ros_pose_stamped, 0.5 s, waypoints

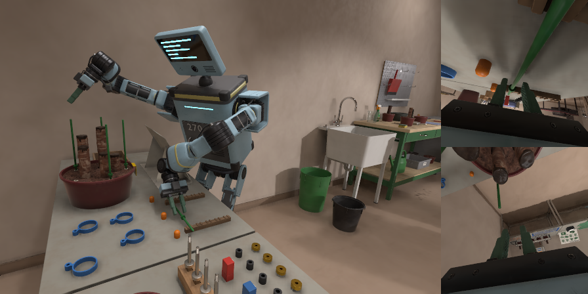R 559 -370 1206, 52 -37 -77, 58 81 0, 24. L 449 122 790, 35 61 -71, -86 50 1, 30. Base. Camera 1148 693 1301, -84 -47 -25, -50 87 4
right_pose: {position: {x: 0.5593, y: -0.3697, z: 1.2061}, orientation: {x: 0.287, y: 0.895, z: -0.102, w: 0.325}}
right_gripper: {position: 0.0238}
left_pose: {position: {x: 0.4485, y: 0.1220, z: 0.7898}, orientation: {x: -0.459, y: 0.803, z: 0.193, w: 0.328}}
left_gripper: {position: 0.0300}
base: {forward: 0.0000, left: 0.0000, turn_left: 0.000}

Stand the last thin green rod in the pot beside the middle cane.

right_pose: {position: {x: 0.5592, y: -0.3698, z: 1.2063}, orientation: {x: 0.287, y: 0.895, z: -0.101, w: 0.325}}
left_pose: {position: {x: 0.4492, y: 0.1217, z: 0.7808}, orientation: {x: -0.462, y: 0.801, z: 0.193, w: 0.327}}
left_gripper: {position: 0.0000}
base: {forward: 0.0000, left: 0.0002, turn_left: 0.000}
